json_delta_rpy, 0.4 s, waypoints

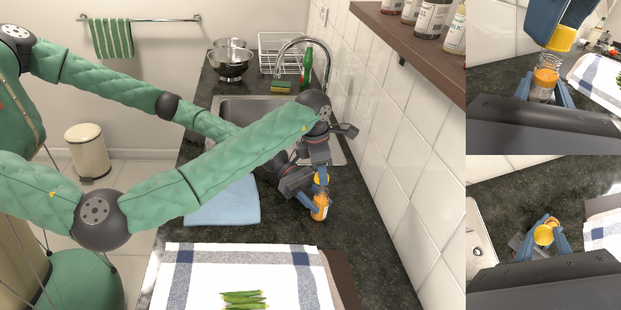R 1063 -145 1046, 26 0 -97, 0 -100 0, 38. L 1070 -168 957, 57 -80 -17, -81 -58 0, 42. Camera 846 -815 1603, -2 81 -59, 100 3 -1

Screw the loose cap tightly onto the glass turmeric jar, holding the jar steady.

{"right": {"position": {"x": -14.9, "y": -19.7, "z": -5.8}, "rotation": {"roll": 0.1, "pitch": 0.4, "yaw": 0.2}, "grip": 0.00}, "left": {"position": {"x": -18.4, "y": -0.3, "z": 0.4}, "grip": 0.29}}
